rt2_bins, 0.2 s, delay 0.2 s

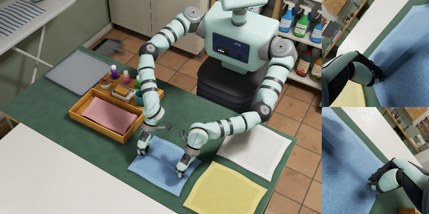R 706 -98 15, 0 1 -100, 100 -2 0, 0, tips 13 29 105, 18 41 105, 5 40 104. L 710 91 15, 0 0 -100, -100 2 0, 1, tips 12 -29 105, 19 -42 105, 4 -44 106. Base. Camera 1425 479 1333, -56 -37 -74, -54 84 -2

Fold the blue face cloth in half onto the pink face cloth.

0 128 128 135 128 128 128 255 128 128 128 128 128 128 128 128 128 128 128 135 128 128 128 255 128 128 128 128 128 128 128 128 128 128 128 128
